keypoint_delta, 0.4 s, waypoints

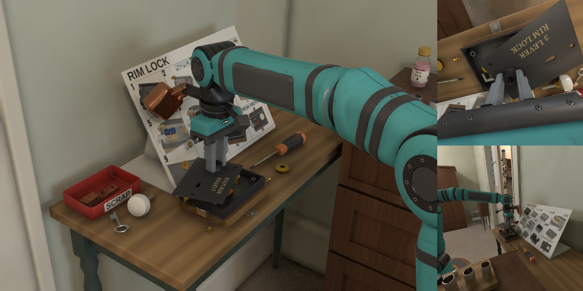R -1 623 1010, 0 100 -1, -65 -1 -76, 24. Base. Camera 725, 0 50 87, 100 -1 0

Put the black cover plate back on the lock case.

R543528537491501478511501523 B500500500
